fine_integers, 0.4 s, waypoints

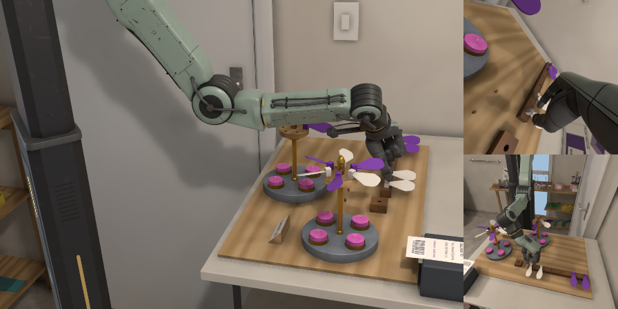R 642 -307 924, 21 -21 -96, 70 71 0, 6, tips 19 38 148, 21 74 150, 8 52 89, -13 48 79. Base. Camera -270 -1365 1622, 38 83 -42, 90 -44 -6
64240,-30661,92356,10906,26477,-1679,580,1944,3821,14832,2094,7399,15011,789,5223,8939,-1326,4841,7943,0,0,0

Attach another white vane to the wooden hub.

64260,-30682,90288,10903,26474,-1677,945,1949,3574,14913,2096,7652,15016,831,5218,8921,-1328,4838,7907,2,0,3
